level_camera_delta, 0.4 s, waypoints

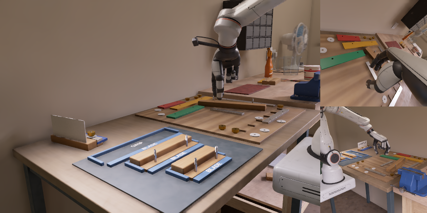R 228 214 1061, -1 100 -2, 15 2 99, 50, tips 22 31 177, 34 102 178, 9 102 177, -14 57 94, -30 55 84. Camera 317, -1 24 97, 100 4 0

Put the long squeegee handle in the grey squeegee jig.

R581521622502539498501t500500500m500500500r500500500l500500499
